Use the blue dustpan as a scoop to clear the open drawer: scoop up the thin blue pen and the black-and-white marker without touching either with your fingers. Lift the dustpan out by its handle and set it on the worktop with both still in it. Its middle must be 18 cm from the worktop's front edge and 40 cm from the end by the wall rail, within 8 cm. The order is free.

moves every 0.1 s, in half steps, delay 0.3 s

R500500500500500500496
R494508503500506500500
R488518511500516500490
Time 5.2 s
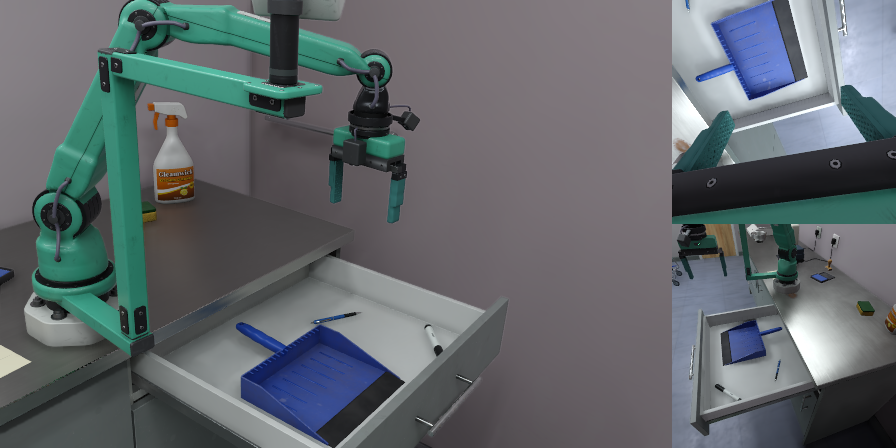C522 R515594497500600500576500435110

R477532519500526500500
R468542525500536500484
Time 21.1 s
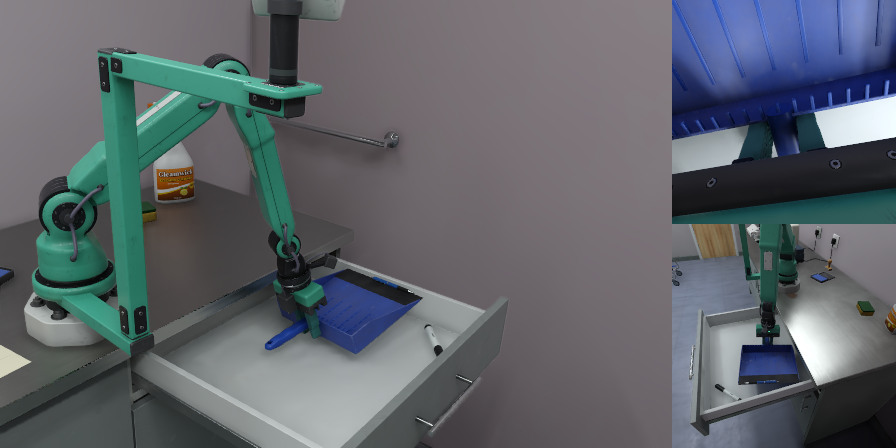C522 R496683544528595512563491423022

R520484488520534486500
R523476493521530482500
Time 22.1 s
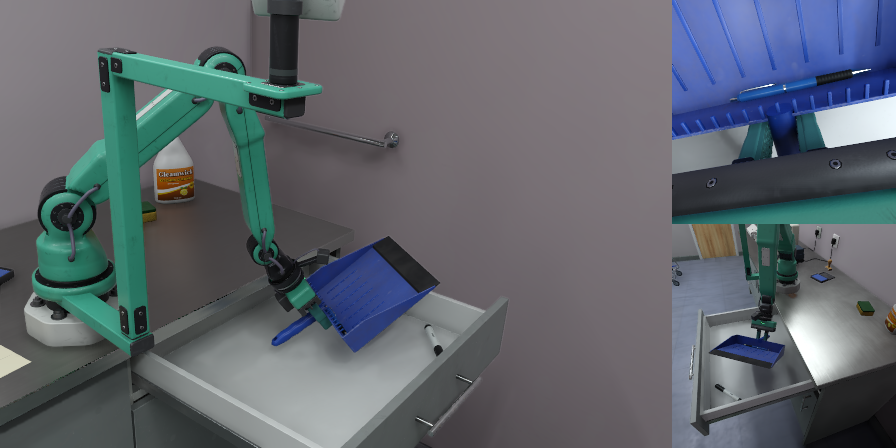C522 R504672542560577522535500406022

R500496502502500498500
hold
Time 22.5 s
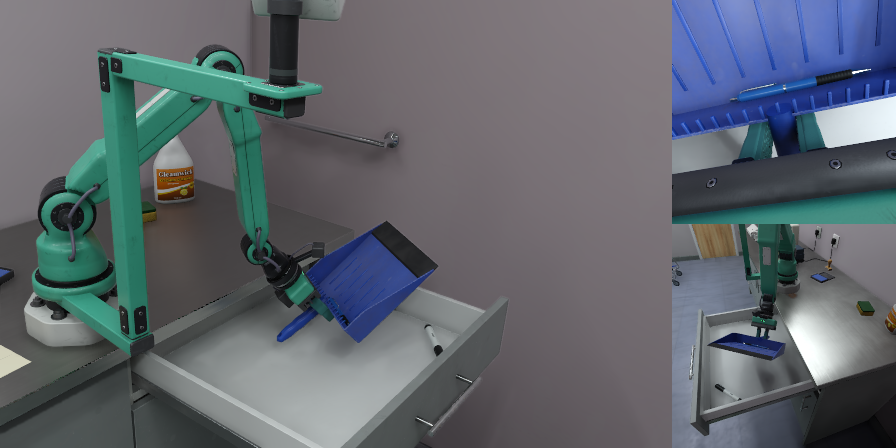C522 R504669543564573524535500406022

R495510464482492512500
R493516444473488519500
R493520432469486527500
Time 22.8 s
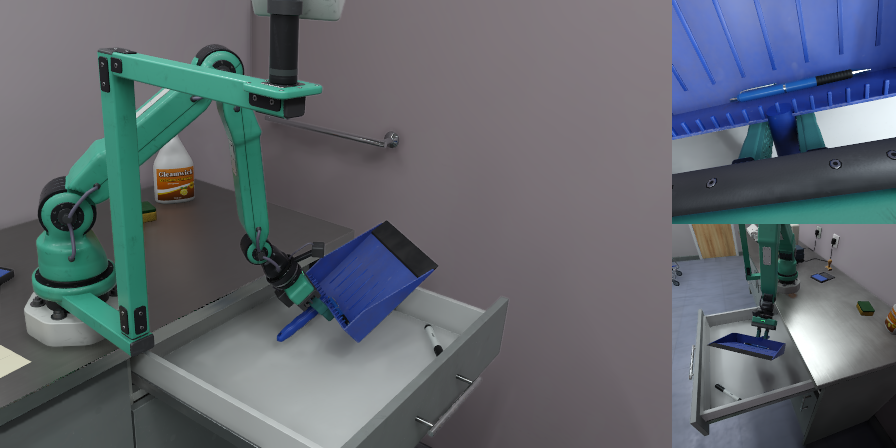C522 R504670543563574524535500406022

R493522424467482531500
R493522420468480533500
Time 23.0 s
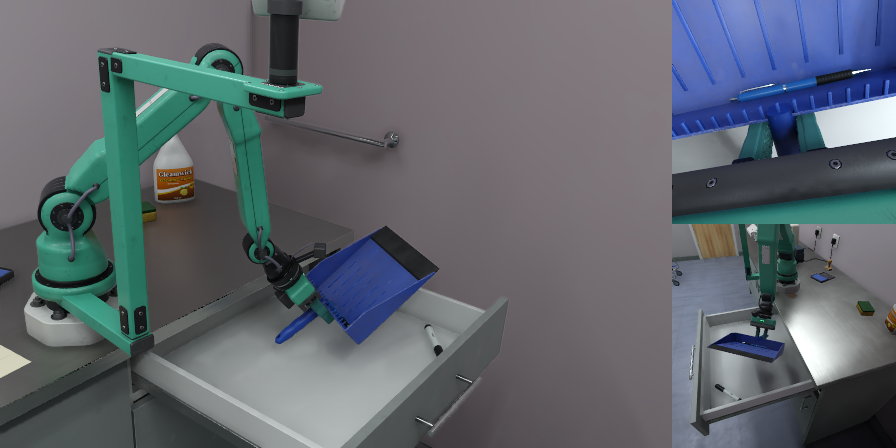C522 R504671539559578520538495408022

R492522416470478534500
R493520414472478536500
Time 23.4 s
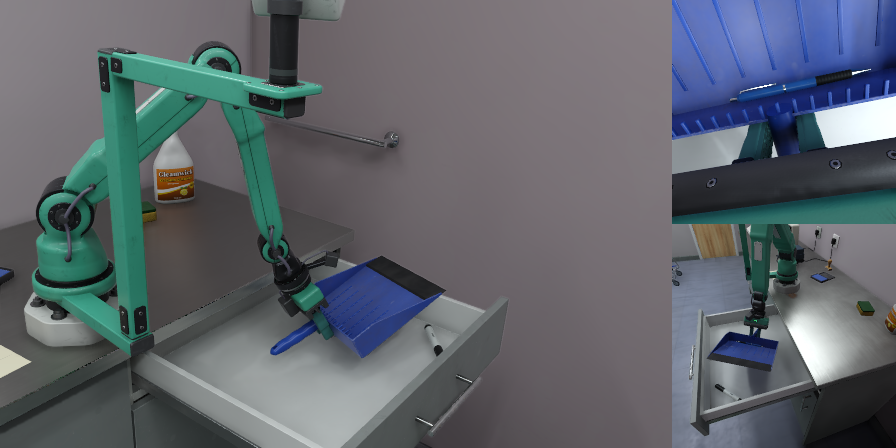C522 R503675527542590510550487414022

R501520410483474540500
R503520410488474541500
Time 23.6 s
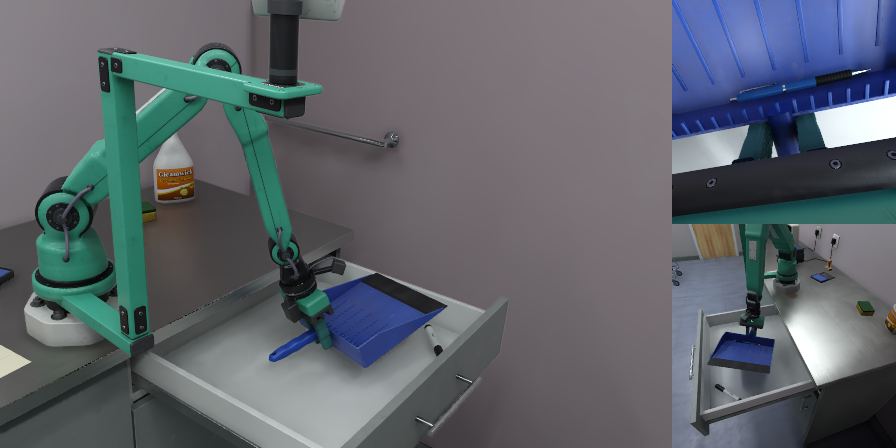C522 R502676520531595505557486419022

R507516419493478536500
R507512433498482529500
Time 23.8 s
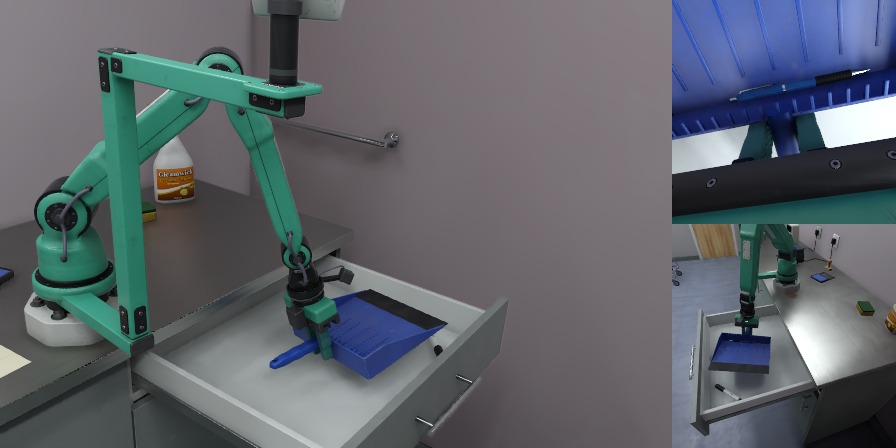C522 R502678513520598502564489424022

R506506458499488516500
hold
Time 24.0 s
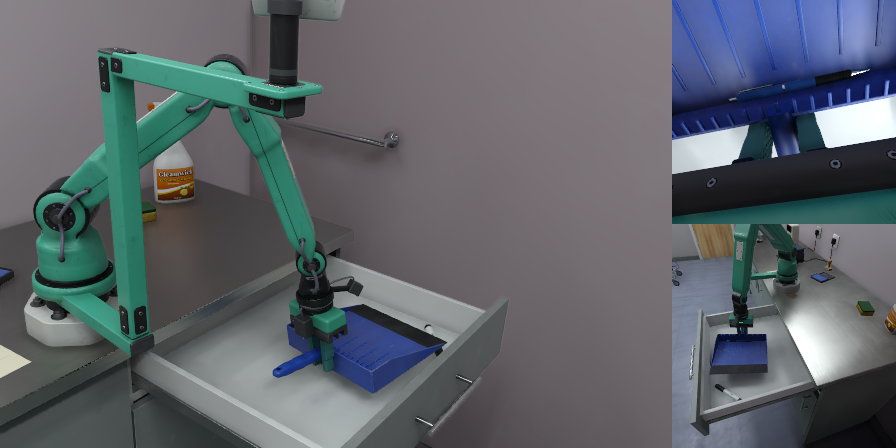C522 R502680506508600500570494429022

hold
hold
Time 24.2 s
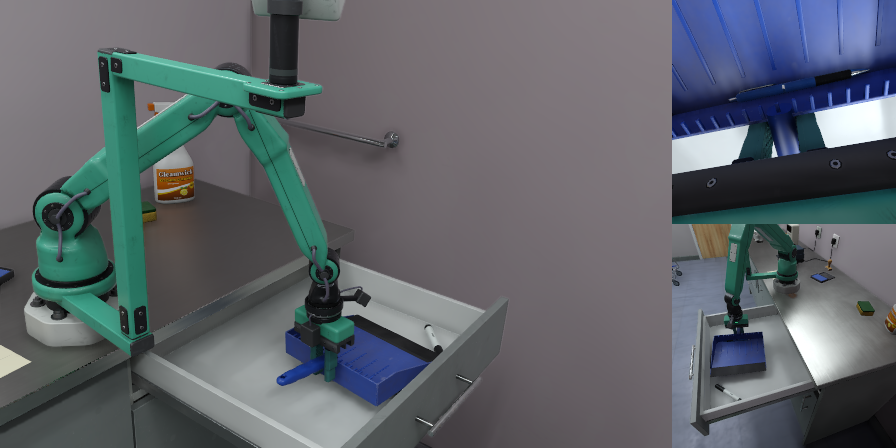C522 R503681502502600500573499432022

hold
R500500500
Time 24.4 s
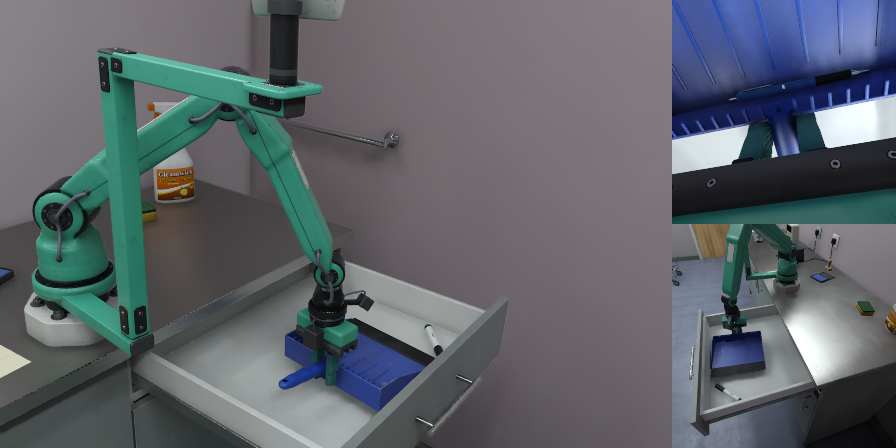C522 R503681501501600500574500433022

R502504498
R501508496500498500500
R503512495
R503512495
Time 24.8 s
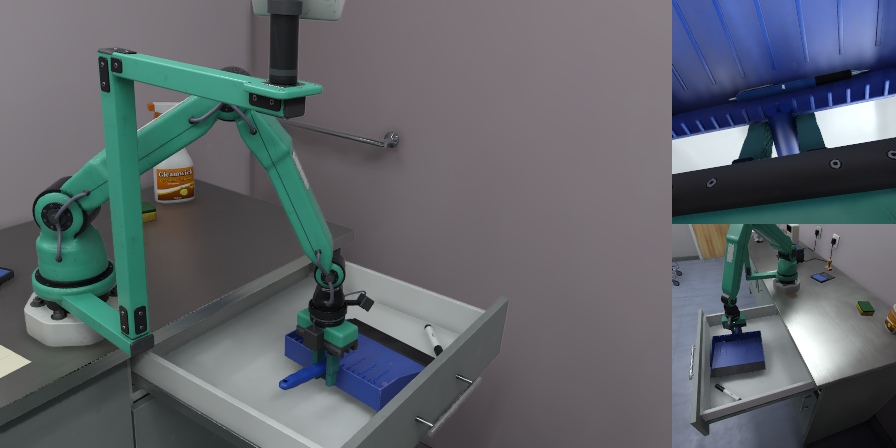C522 R503681501501600500574500433022

R503514495502498500500
R502514498
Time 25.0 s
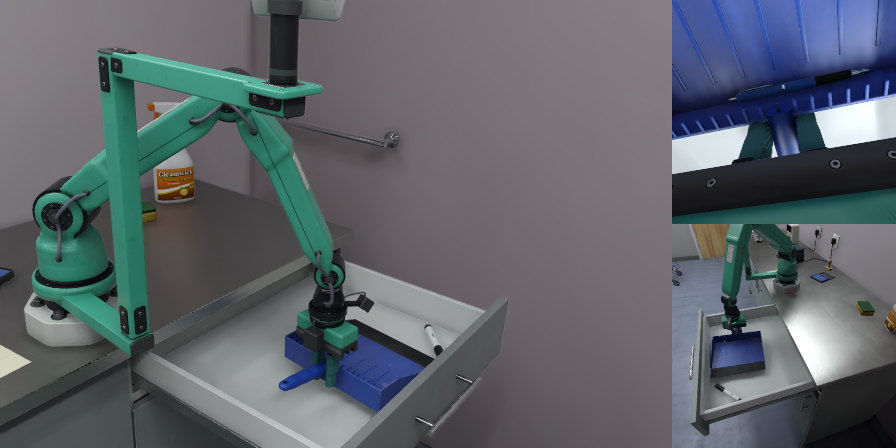C522 R503682500500600500574500433022

R502514498
R502514500
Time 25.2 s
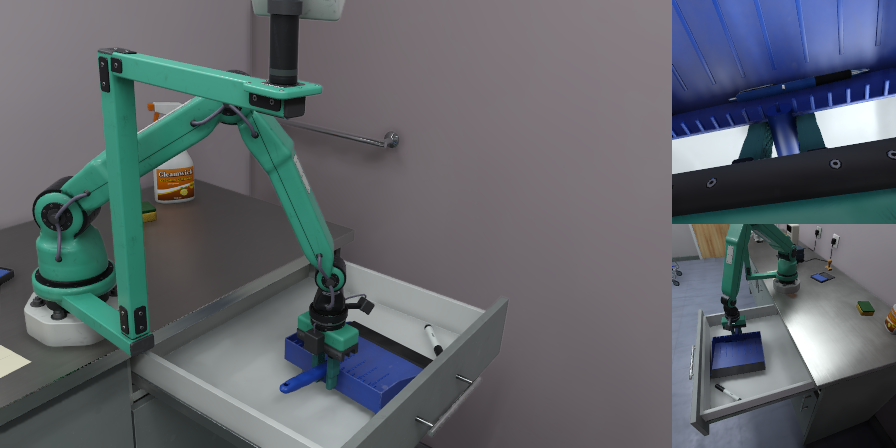C522 R503683500500600500574500433022

R502514500
R500514500
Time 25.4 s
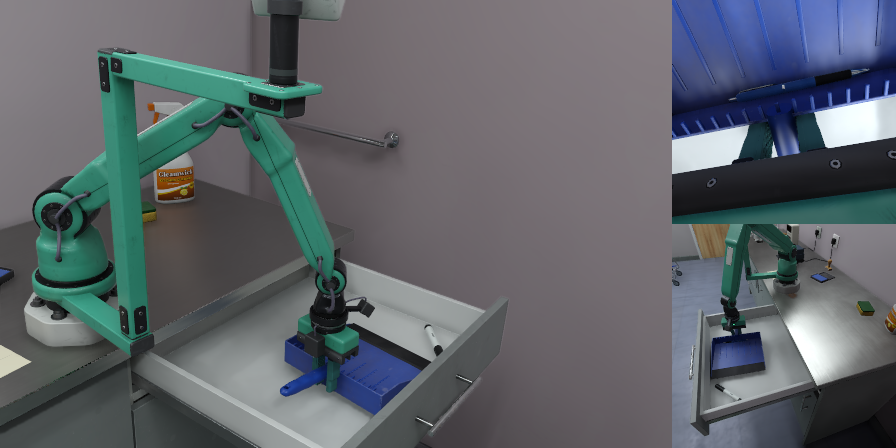C522 R503684500500600500575500434022

R500514500
R500514500
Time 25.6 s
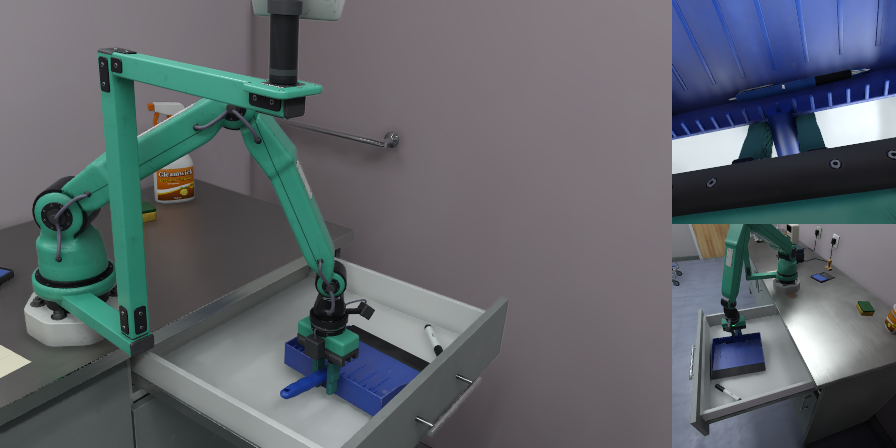C522 R504685500500600500575500434022

R500514500
R500514500
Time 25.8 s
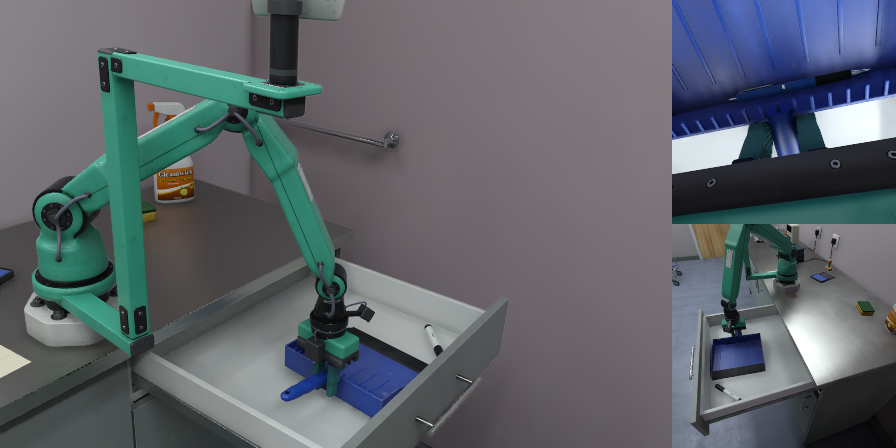C522 R504687500500600500575500434022

R500498500
hold
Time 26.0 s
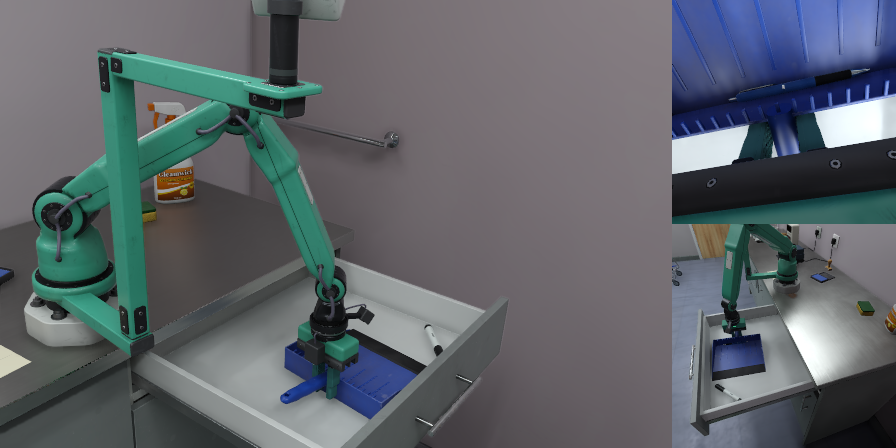C522 R504688500500600500575500434022

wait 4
R508498511502498498500
R520498520
R533498534502496500500
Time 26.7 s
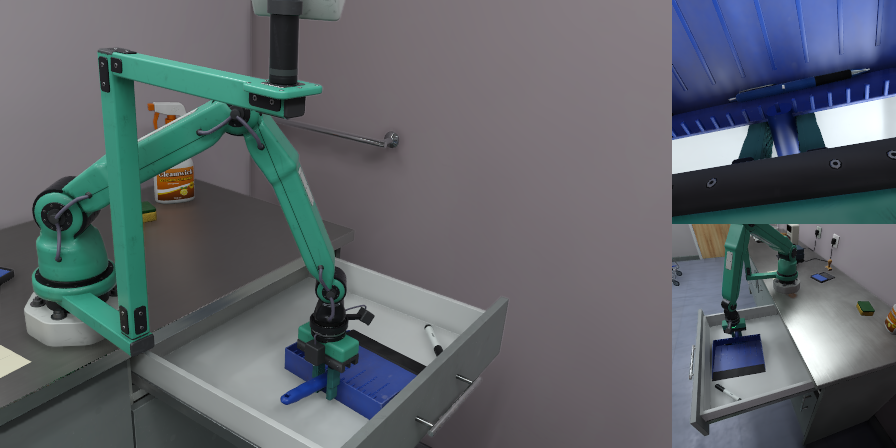C522 R504688500500600500575500434022

R543498541502494500500
R549500543502492500500
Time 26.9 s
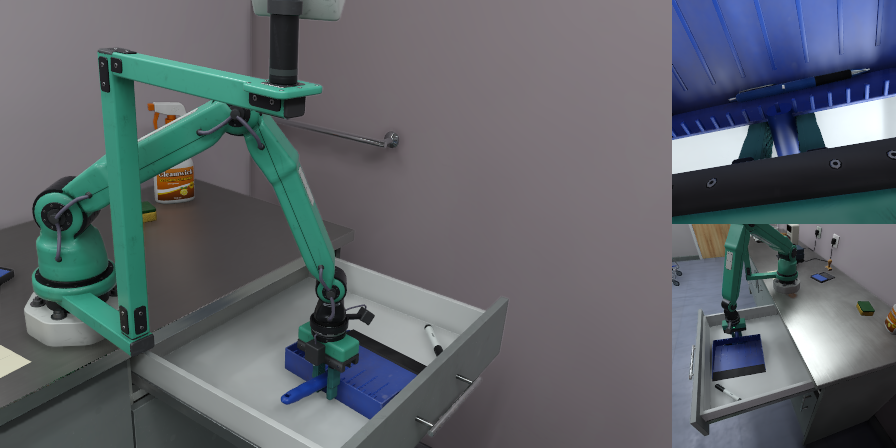C522 R505688501500600500575500434022

R551498543502492498500
R554498545502492498500
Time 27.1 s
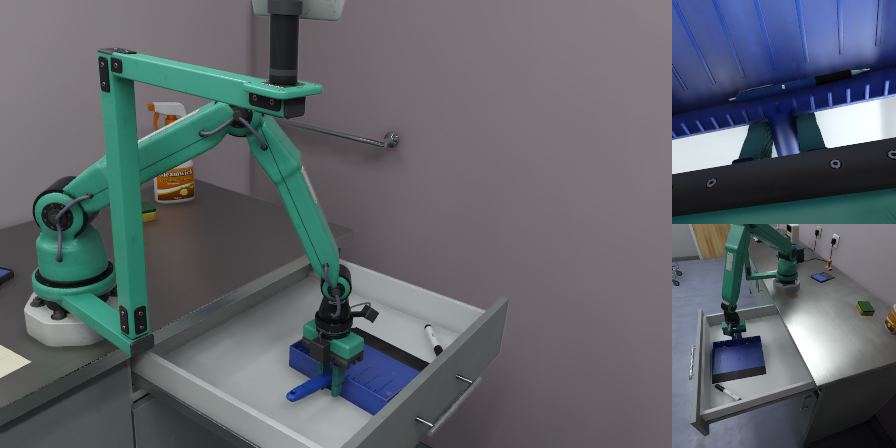C522 R508688504500600500576500435022

R554498545502492498500
R554498545
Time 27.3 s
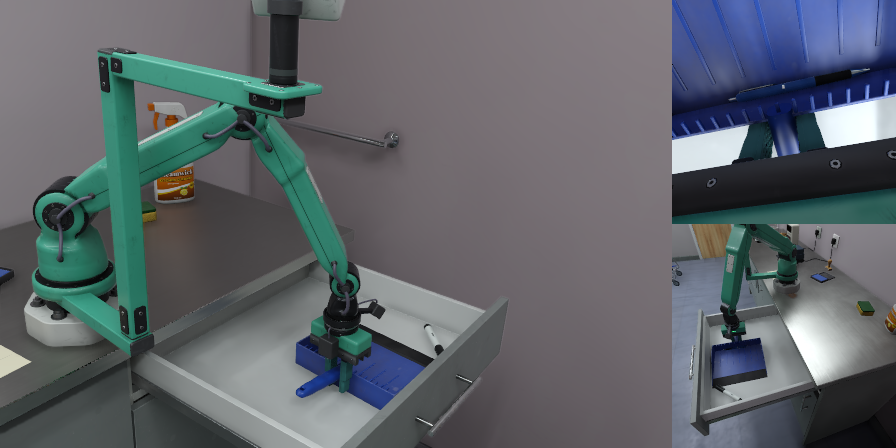C522 R512688507500600500578500437022

R552498545502494498500
R550498545502494498500
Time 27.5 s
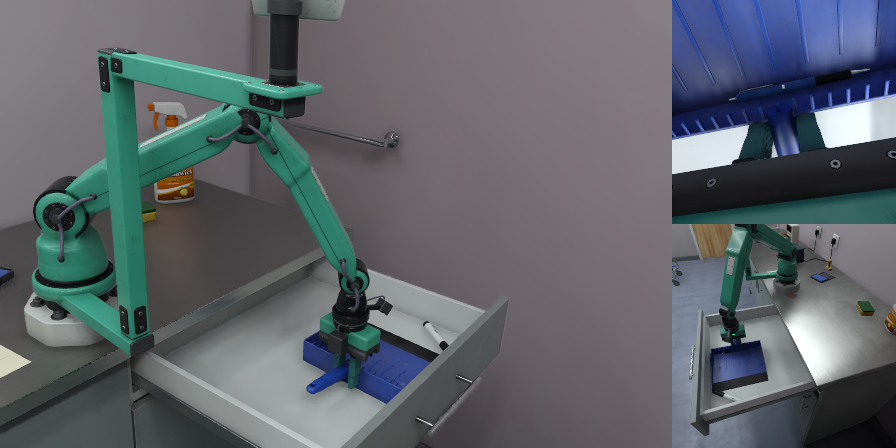C522 R516688511500600500579500439022

R546498546
R541498543
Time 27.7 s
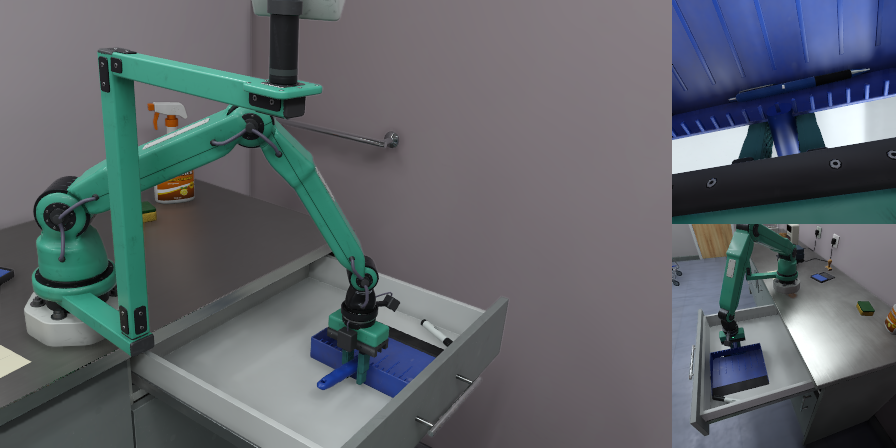C522 R520688514500600500580500440022

R534500538
R527498535
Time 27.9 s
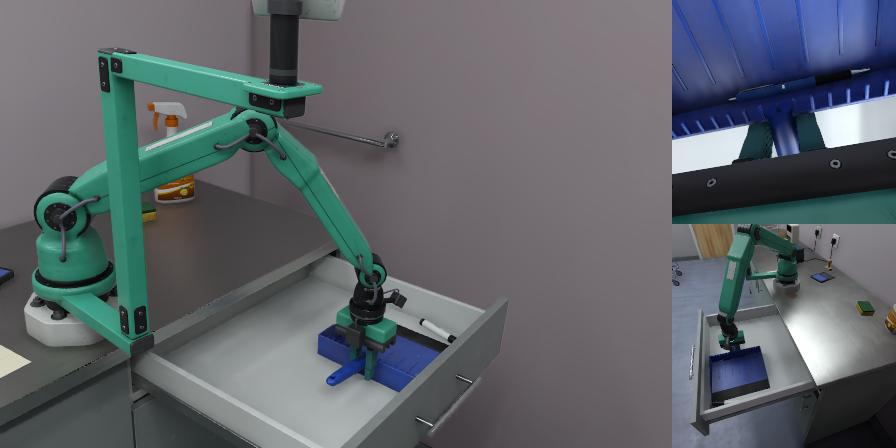C522 R524688518500600500581500441022

R522498530
R514498522
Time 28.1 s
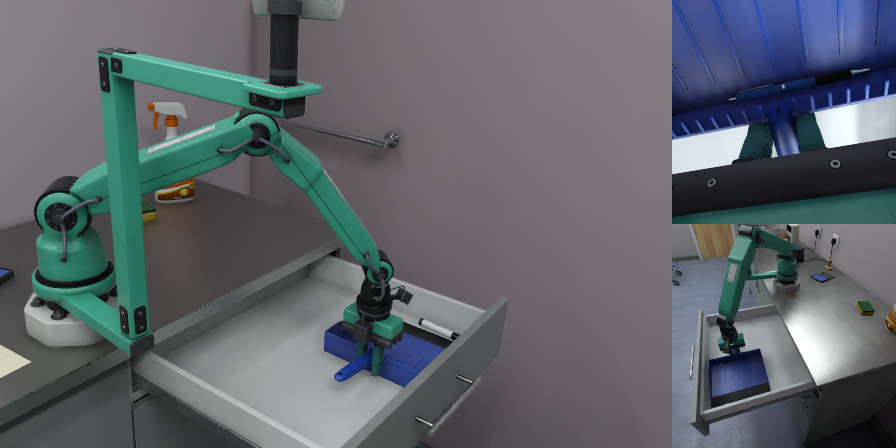C522 R526688521500600500581500441022

hold
hold
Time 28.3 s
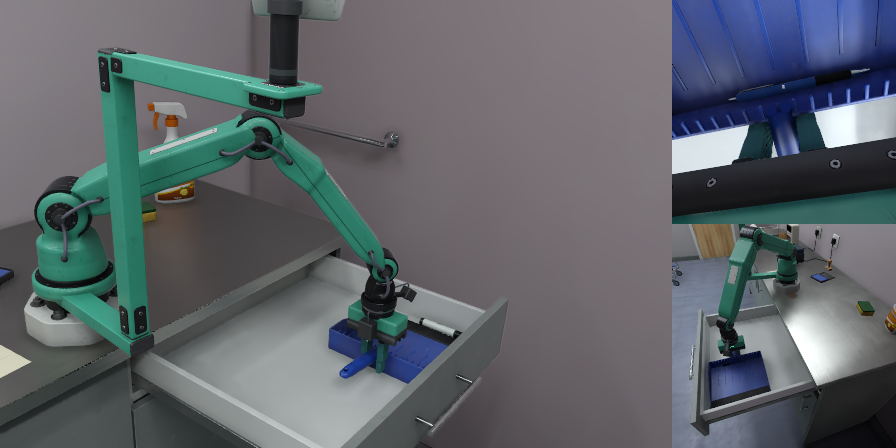C522 R528688523500600500581500441022

hold
hold
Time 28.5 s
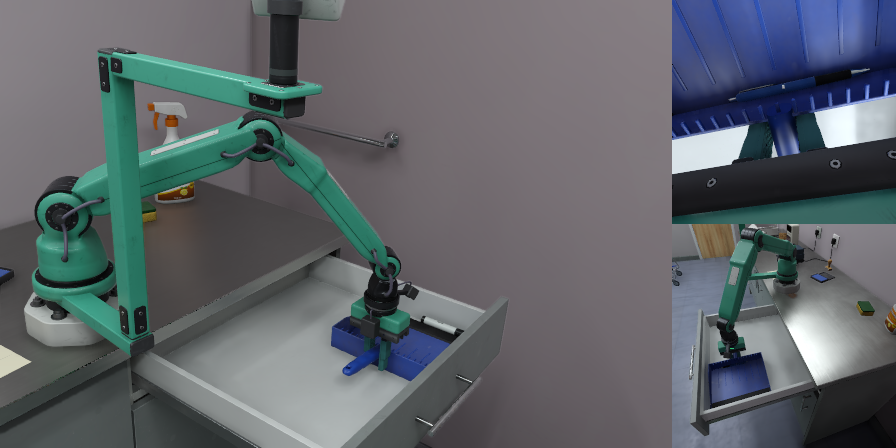C522 R529688525500600500581500441022

hold
R502498502
